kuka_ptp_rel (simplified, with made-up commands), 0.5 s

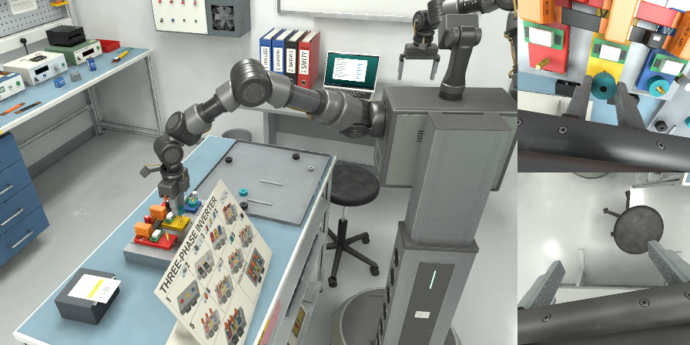R joints 154 -7 -134 95 -28 59 -160, 456 -2 348, 0 0 -100, 0 100 0, 110. L joints 37 130 -117 75 -22 45 -45, -133 806 128, 0 0 -100, 98 -20 0, 31. Torso joints 716. Base. Camera -1118 423 928, 83 10 -55, 11 -99 -3

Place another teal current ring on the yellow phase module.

R: PTP_REL {A1 0.02, A2 -0.06, A3 0.04, A4 -0.04, A5 -0.01, A6 0.04, A7 0.04}
L: PTP_REL {A1 0.57, A2 -0.18, A3 -0.46, A4 0.38, A5 0.13, A6 -0.72, A7 0.06}
L: GRIP(0.1)
